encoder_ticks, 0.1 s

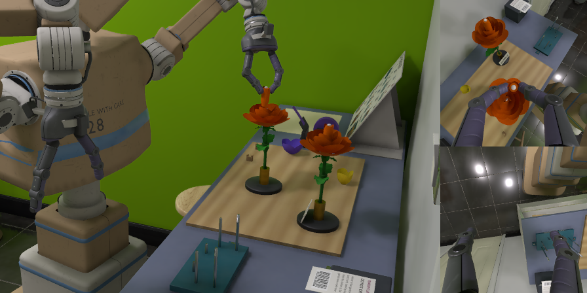R joints 163 40 -137 108 -84 47 48, 332 -363 235, 0 0 -100, 0 100 0, 126, tips 0 -74 146, 0 74 147. L joints 155 48 -112 113 -65 32 -145, 410 229 292, 39 -35 -85, -66 -75 1, 12, tips 0 15 146, 0 -14 146. Torso joints 387. Base. Camera 963 -981 651, -45 81 -36, 87 50 4
3907,2503,484,3276,1094,2583,2598,126,0,-74,146,0,74,147,3808,2596,770,3339,1311,2412,399,12,0,15,146,0,-14,146,387,0,0,2048

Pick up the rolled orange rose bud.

3907,2503,484,3276,1094,2583,2598,126,0,-74,146,0,74,147,3815,2609,762,3327,1299,2425,366,0,0,-1,138,0,11,134,387,0,0,2048
